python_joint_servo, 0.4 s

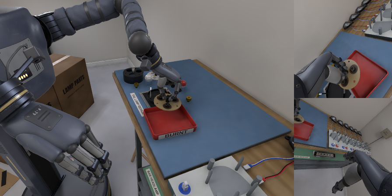R joints 69 70 -45 136 70 -95 58, 430 -262 208, 0 0 -100, 100 0 0, 96, tips 15 -12 123, 21 106 124, 4 106 125, -13 107 122, -28 104 102. L joints 107 28 -111 103 65 -72 91, 584 94 123, -1 0 -100, -98 -19 1, 7, tips 15 -36 124, 24 -56 125, 6 -59 125, -10 -43 56, -22 -42 51. Torso joints 692. Base. Camera 595 -431 497, -14 79 -59, 98 18 1
right.servo_j([1.207, 1.217, -0.786, 2.378, 1.225, -1.655, 1.015])
right.gripper.move(0.096)
right.move_thumb(0.015, -0.012, 0.123)
right.move_index(0.021, 0.106, 0.124)
right.move_middle(0.004, 0.106, 0.125)
right.move_ring(-0.013, 0.107, 0.122)
right.move_little(-0.028, 0.104, 0.102)
left.servo_j([1.875, 0.494, -1.935, 1.790, 1.129, -1.265, 1.595])
left.gripper.move(0.007)
left.move_thumb(0.015, -0.036, 0.124)
left.move_index(0.024, -0.056, 0.125)
left.move_middle(0.006, -0.059, 0.125)
left.move_ring(-0.010, -0.043, 0.056)
left.move_little(-0.022, -0.042, 0.051)
torso.move(0.692)
base.move(0.000, 0.000, 0.000)

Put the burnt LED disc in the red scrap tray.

right.servo_j([1.207, 1.219, -0.785, 2.380, 1.227, -1.654, 1.016])
left.servo_j([1.790, 0.406, -1.960, 1.717, 1.055, -1.230, 1.660])
left.gripper.move(0.000)
left.move_thumb(0.016, -0.051, 0.118)
left.move_index(0.022, -0.048, 0.122)
left.move_middle(0.005, -0.050, 0.121)
left.move_little(-0.021, -0.041, 0.052)
